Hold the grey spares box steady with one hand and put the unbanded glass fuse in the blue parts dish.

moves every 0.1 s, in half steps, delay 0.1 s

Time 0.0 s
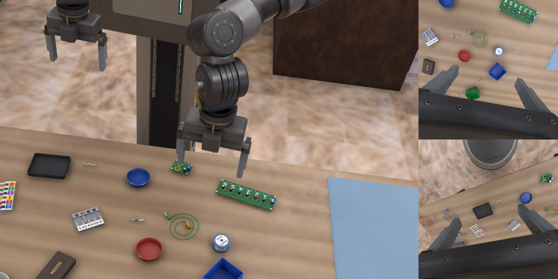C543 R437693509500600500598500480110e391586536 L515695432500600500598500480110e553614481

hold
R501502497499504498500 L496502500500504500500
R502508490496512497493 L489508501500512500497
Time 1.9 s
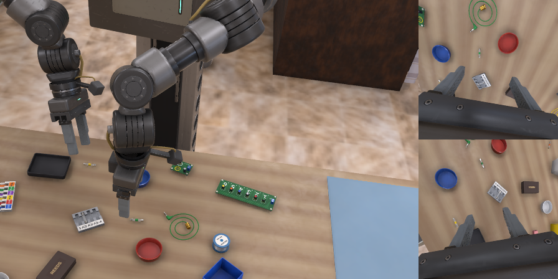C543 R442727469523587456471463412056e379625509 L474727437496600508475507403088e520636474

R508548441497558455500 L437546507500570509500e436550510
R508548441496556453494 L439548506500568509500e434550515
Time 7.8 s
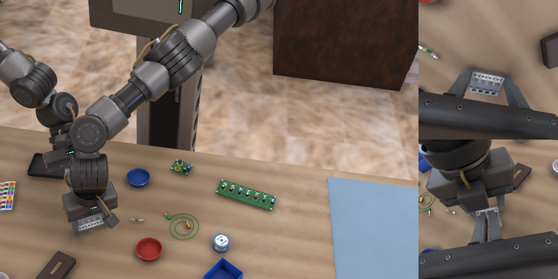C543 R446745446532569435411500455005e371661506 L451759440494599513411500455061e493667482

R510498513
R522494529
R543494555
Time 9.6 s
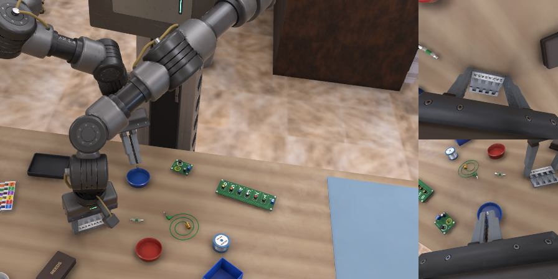C543 R473748482533569436411500454005e403664496 L451759440494599513411500455061e493667483

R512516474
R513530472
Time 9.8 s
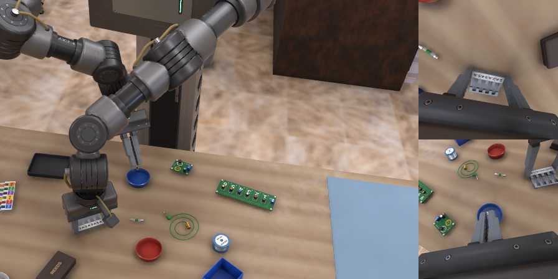C543 R474749481532570436411499454005e403665496 L451759440494599512411500455061e493667483

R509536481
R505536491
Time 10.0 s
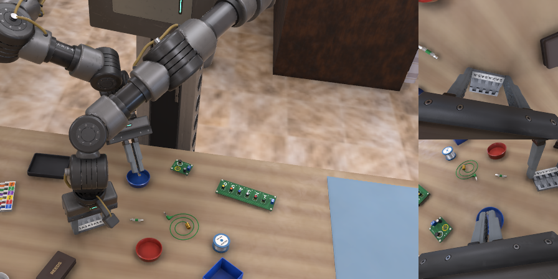C543 R475752478532570436411499454005e402667496 L451759440494599513411500455061e493667483

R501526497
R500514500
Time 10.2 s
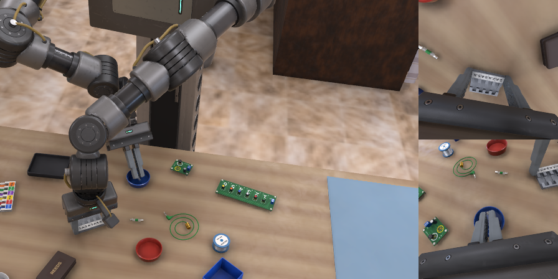C543 R476755477532569436411500454005e401671497 L451759440494599513411500455061e493667483

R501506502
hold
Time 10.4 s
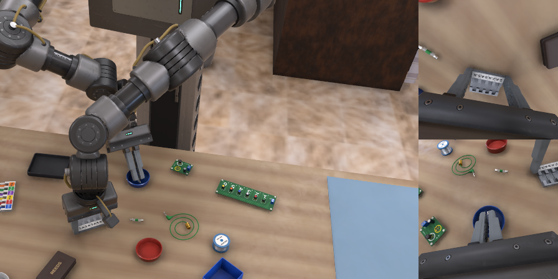C543 R476756477533569436411500454005e400672497 L451759440494599513411500455061e493667483

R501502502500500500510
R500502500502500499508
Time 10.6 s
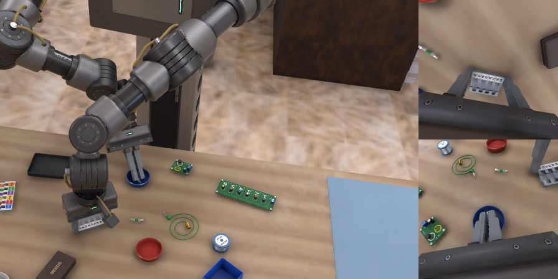C543 R476756477533569436411499454005e400672497 L451759440494599512411500455061e493667483

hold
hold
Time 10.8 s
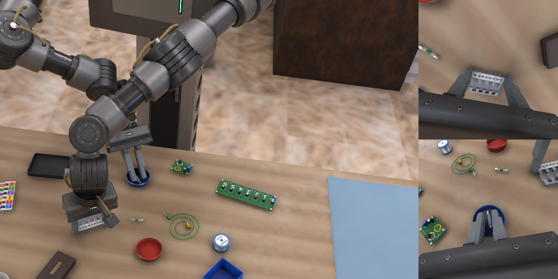C543 R476757477533570436411500454015e400673497 L451759440494599513411500455061e493667483

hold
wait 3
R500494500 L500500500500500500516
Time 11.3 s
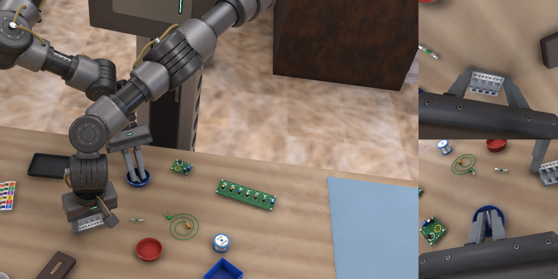C543 R476757477533570436411500454013e400672497 L451759440494599513411500455061e493667483

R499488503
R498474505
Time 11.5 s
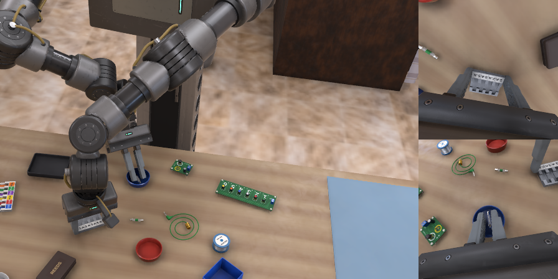C543 R476756477533570436411500454013e400672497 L451759440494599513411500455061e493667483

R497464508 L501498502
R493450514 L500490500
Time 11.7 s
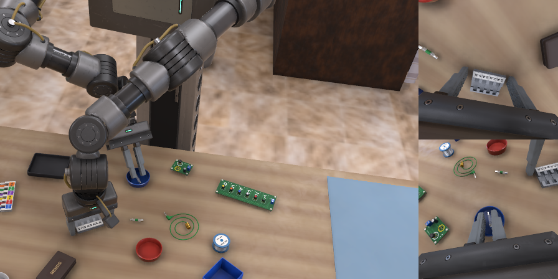C543 R475753478533570436411500454013e400671497 L451759440494599513411500455077e493667483

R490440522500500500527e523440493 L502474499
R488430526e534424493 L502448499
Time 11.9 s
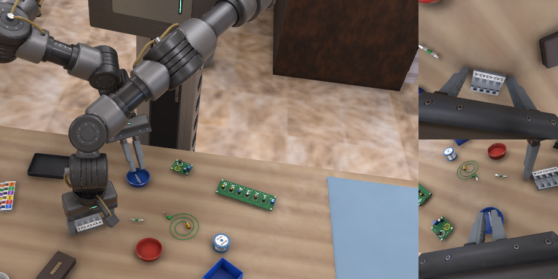C543 R475748479533570436411500454013e400667496 L451758440494599513411500455077e493667482

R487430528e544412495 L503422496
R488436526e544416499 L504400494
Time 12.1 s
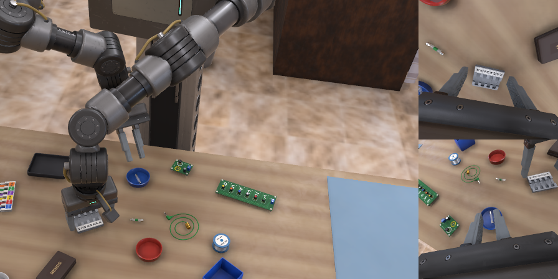C543 R473741482534569436411501454029e403660496 L451752440493599512411500455077e494663481

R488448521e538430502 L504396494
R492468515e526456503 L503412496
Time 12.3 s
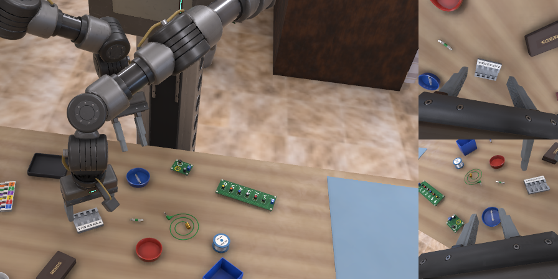C543 R472735485533569436411500454040e407652496 L452742439493599512411500455077e495656481

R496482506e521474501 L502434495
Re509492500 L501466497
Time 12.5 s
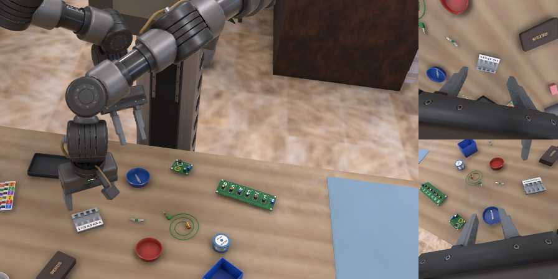C543 R471732486533569436411500454040e409647496 L452733439493599512411500455077e496649481

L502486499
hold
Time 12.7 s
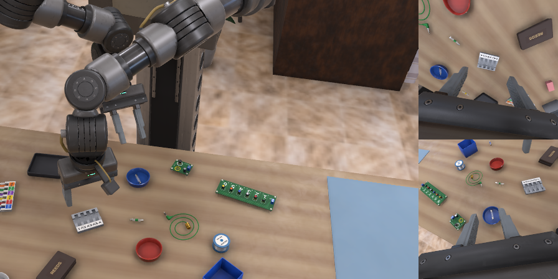C543 R471732486533570436411500454040e410645496 L452730438493599512411500455077e496646482

L500500500
hold
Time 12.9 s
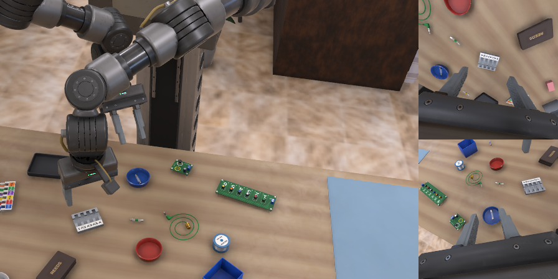C543 R471732486533570436411500454040e410646496 L452730439493599513411500455077e497646481

hold
hold
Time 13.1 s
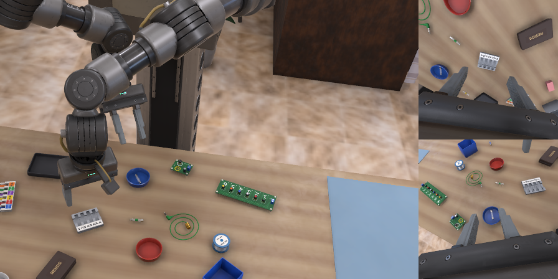C543 R471732486533570436411500454040e410646496 L452730438493599513411500455077e496646482

hold
hold
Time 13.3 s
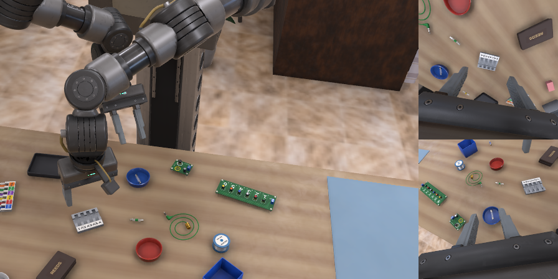C543 R471732486533570436411500454040e410646496 L452730438493599513411500455077e496646482

hold
hold
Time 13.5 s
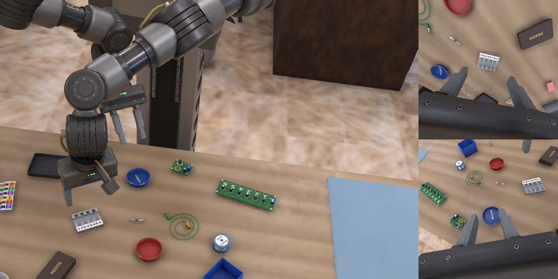C543 R471732486533570436411500454040e410646496 L452730438494599513411500455077e496646482

hold
hold
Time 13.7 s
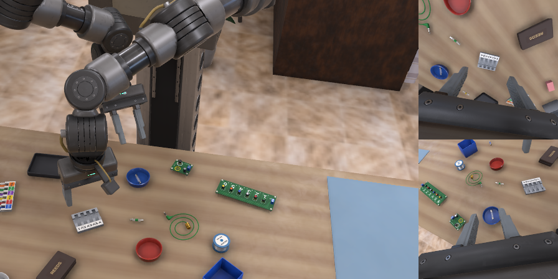C543 R471732486533570436411500454040e410646496 L452730438494599513411500455077e496646482

done
